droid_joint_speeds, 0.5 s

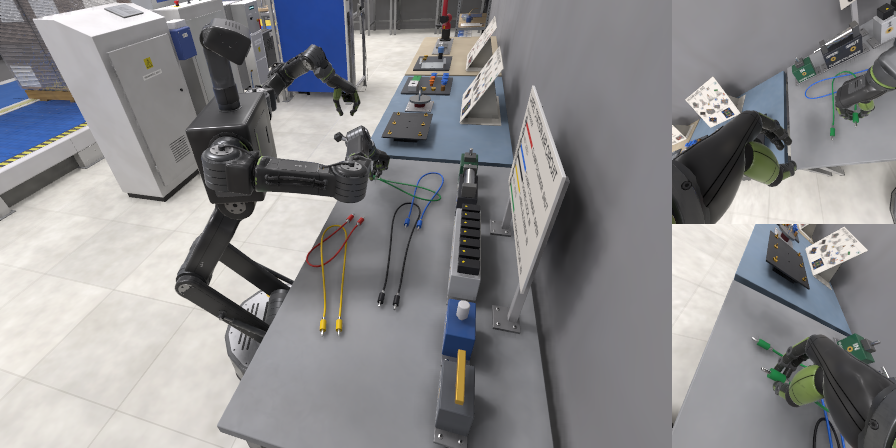R joints 81 6 -92 93 -124 58 -136, 441 153 63, 0 0 -100, 62 78 0, 10, tips 15 34 124, 24 59 126, 6 58 125, -9 41 57, -21 41 52. L joints 87 85 -55 138 83 -91 55, 352 309 253, 0 -1 -100, -100 -6 0, 24, tips 15 -28 124, 24 -66 126, 6 -67 125, -10 -40 66, -22 -39 60. Torso joints 419. Base. Camera 369 -1012 749, -6 79 -61, 100 2 -8

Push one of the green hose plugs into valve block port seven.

[0.05, 0.72, 0.05, 0.64, -0.06, 0.15, 0.22, 1.00, 0.002, 0.013, -0.008, -0.002, -0.004, -0.004, 0.000, -0.005, -0.002, -0.001, 0.005, -0.003, -0.001, 0.002, -0.002, 0.00, 0.01, 0.00, 0.00, 0.00, 0.01, -0.01, 0.75, 0.000, 0.000, 0.000, 0.000, 0.000, 0.000, 0.000, 0.000, 0.000, 0.000, 0.000, 0.000, 0.000, 0.000, 0.000, 0.001, 0.000, 0.000, 0.000]
